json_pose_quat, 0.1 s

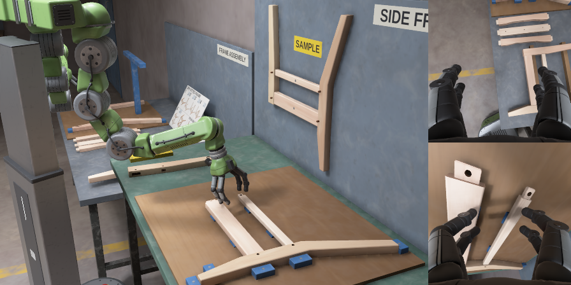R 378 -515 892, 18 -26 -95, 98 4 17, 76, tips 19 -46 147, 18 46 146, -18 45 146, -18 -46 146. L 329 688 1063, 22 43 -88, 89 -46 0, 126, tips 18 74 147, 18 -74 147, -18 -74 147, -18 74 147. Base. Camera -618 -1588 1646, 61 71 -36, 75 -66 -3
{"right": {"position": [0.378, -0.515, 0.892], "rotation": [0.154, 0.692, 0.704, -0.030], "gripper": 0.076, "thumb": [0.019, -0.046, 0.147], "index": [0.018, 0.046, 0.146], "middle": [-0.018, 0.045, 0.146], "ring": [-0.018, -0.046, 0.146]}, "left": {"position": [0.329, 0.688, 1.063], "rotation": [0.131, -0.827, -0.503, -0.211], "gripper": 0.126, "thumb": [0.018, 0.074, 0.147], "index": [0.018, -0.074, 0.147], "middle": [-0.018, -0.074, 0.147], "ring": [-0.018, 0.074, 0.147]}, "base": [0.000, 0.000, 0.000]}

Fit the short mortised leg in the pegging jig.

{"right": {"position": [0.406, -0.469, 0.892], "rotation": [0.171, 0.645, 0.745, -0.008], "gripper": 0.077, "middle": [-0.018, 0.046, 0.146]}, "left": {"position": [0.329, 0.689, 1.063], "rotation": [0.131, -0.828, -0.503, -0.211]}}
